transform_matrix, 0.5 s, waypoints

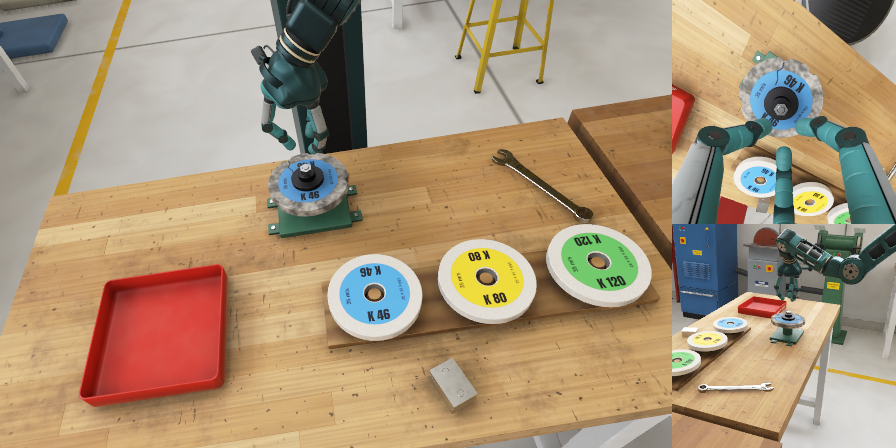R 529 -226 186, 0 0 -100, 17 99 0, 30, tips 0 -24 153, 20 12 153, -20 12 152. Base. Camera 1131 -343 697, -62 15 -77, 34 94 -9
matrix: -0.985 0.172 0.001 0.529 0.172 0.985 0.002 -0.226 -0.001 0.002 -1.000 0.186; gripper: 0.030; thumb: 0.000 -0.024 0.153; index: 0.020 0.012 0.153; middle: -0.020 0.012 0.152
base: 0.000 0.000 0.000

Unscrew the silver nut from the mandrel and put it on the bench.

matrix: -0.988 0.155 0.001 0.528 0.155 0.988 0.002 -0.228 -0.001 0.002 -1.000 0.173; gripper: 0.023; thumb: 0.000 -0.020 0.151; index: 0.015 0.009 0.151; middle: -0.016 0.010 0.150
